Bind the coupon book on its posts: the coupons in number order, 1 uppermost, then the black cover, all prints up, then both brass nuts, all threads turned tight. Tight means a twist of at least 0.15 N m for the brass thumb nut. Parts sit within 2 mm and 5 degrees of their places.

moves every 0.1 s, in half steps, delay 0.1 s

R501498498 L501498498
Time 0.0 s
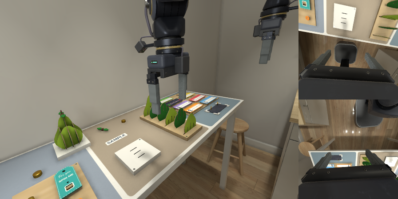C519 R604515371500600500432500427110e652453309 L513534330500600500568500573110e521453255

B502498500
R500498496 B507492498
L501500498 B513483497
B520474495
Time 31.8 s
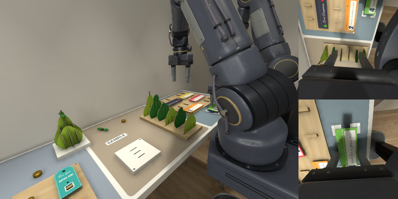C519 R597584432500600500567500426058e616451415 L537537413500600500567500426067e524452340

R500504500
R500504504
hold
hold
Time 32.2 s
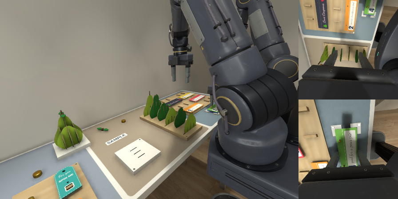C519 R597585433500600500567499426058e615452417 L537536413500600500567500426067e524452340

R500498500502500501510
R500498500502500501509
hold
hold
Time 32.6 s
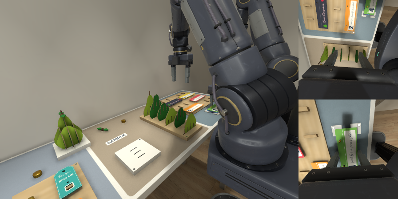C519 R597585433500600500567500426058e615452416 L537536413500600500567500426067e524452340

hold
hold
L501500498
R501490496 L504506501
R501478496 L510518506
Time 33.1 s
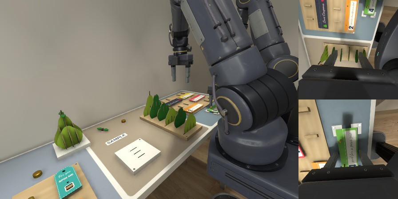C519 R597584433500600500567500426067e615452416 L537537413500600500567500426067e524452340

R499462504 L520536514
R495450513e543482467 L529554524
R484460537e518494486 L537568532
R471480559 L540576535
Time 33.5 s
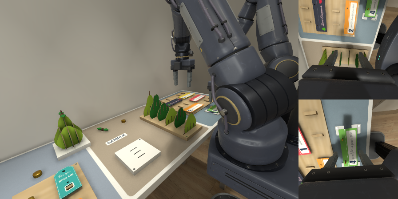C519 R597577435500600501567501426067e623448411 L541545417500600500567500426067e524455347

R463492578 L541578537
R461498584 L542578536
R459500585 L541572533
R458500587 L538568530
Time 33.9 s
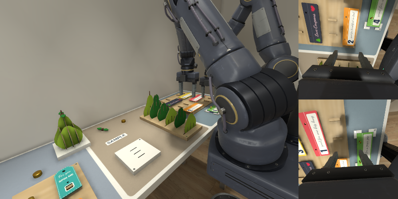C519 R589574451500600500567500426067e618451416 L550562425500600500567500426067e528462362

R460500585 L525548523
R459500585 L516530513
R459500585e458540542 L509514505
R459500585
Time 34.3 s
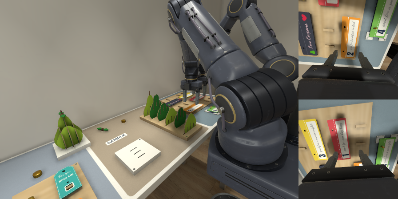C519 R580575470500600500567500426067e610458426 L556573431500600500567500426067e532469372

R458500587
R462500582
R469508563
R480516541
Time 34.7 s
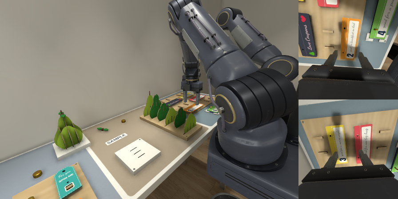C519 R571575490500600500567500426067e602469436 L557574431500600500567500426067e532469372

R489520524
R495520509
R497514501
R499506497
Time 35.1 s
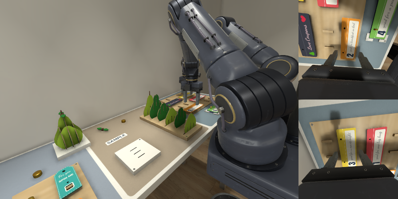C519 R568580496500600500567500426067e599475441 L557574431500600500567500426067e532469372

hold
hold
R501498498
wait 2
R499502497
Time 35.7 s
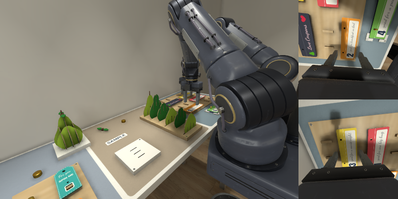C519 R568581496500600500567500426067e599475441 L557574431500600500567500426067e532469372

R499508497
R501510498
R501510498
R501506496
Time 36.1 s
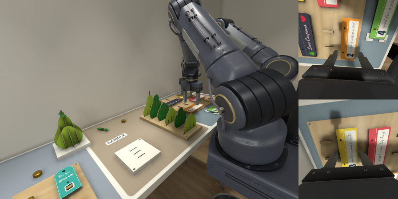C519 R568582496500600500567500426067e598476441 L557574431500600500567500426067e532469372

hold
hold
R499498497500500500481
hold
hold
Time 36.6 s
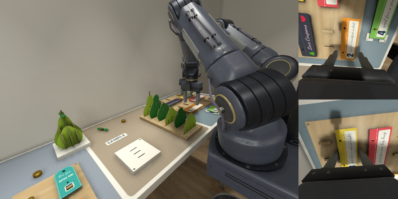C519 R568584496500600500567500426067e598477442 L557574431500600500567500426067e532469372

hold
R501496498
R501486498
R501472496
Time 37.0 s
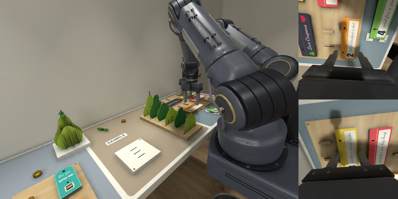C519 R568583496500600500567500426058e598476441 L557574431500600500567500426067e532469372

R509462478
R519460456
R532472429e521448457
R539488410
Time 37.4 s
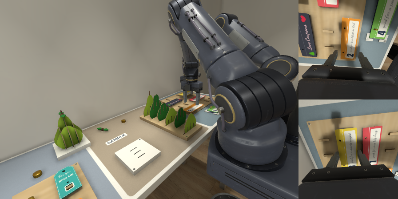C519 R570577492500600501567501426058e602470437 L557574431500600500567500426067e532469372

R543496401
R546500398
R548500398
R545498401
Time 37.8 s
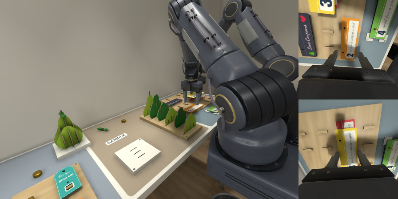C519 R579576471500600501567501426058e609459427 L557574431500600500567500426067e532469372

R546498398
R545500400e531472454
R544500403e528476455
R542500407
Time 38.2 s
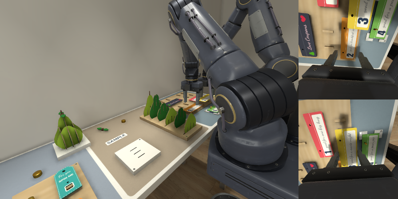C519 R589576450500600501567501426058e617451416 L557574431500600500567500426067e532469372

R533502427
R521506452
R512512475
R505514487
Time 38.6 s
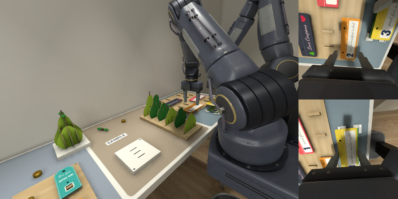C519 R596577434500600500567501426058e622448410 L557574431500600500567500426067e532469372

R500510494
R499504497
R501500498
hold
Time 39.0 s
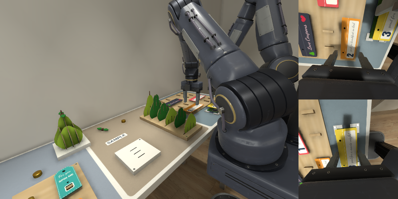C519 R597579433500600500567500426058e620449411 L557574431500600500567500426067e532469372

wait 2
R501500498
R501504498
R500506496
R500508496
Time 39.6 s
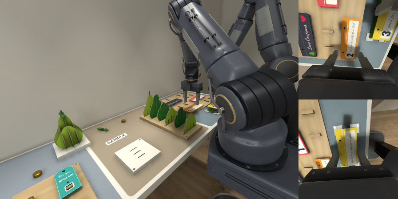C519 R597580433500600500567500426058e620449412 L557574431500600500567500426067e532469372

R501510498
R501510498
R501508496
R500506494
